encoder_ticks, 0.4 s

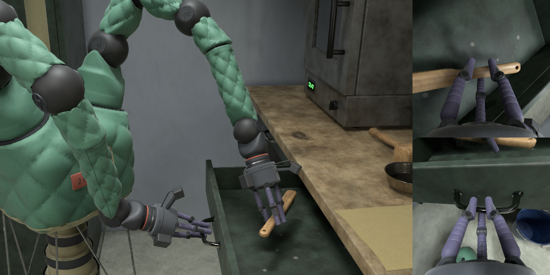R joints -1 51 70 67 137 58 -46, 442 132 700, 53 76 -37, 83 -39 40, 19. L joints 21 16 79 52 71 5 126, 591 242 738, 53 -19 -83, 53 -69 49, 30. Torso joints 216. Camera 1117 -668 1344, -60 72 -34, 77 64 0
2038,2626,2843,2806,3602,2708,1522,19,2282,2225,2941,2638,2854,2106,3485,30,216

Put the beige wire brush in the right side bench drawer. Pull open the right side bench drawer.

2040,2625,2844,2807,3602,2703,1515,0,2304,2306,3026,2471,2877,2114,3443,0,216
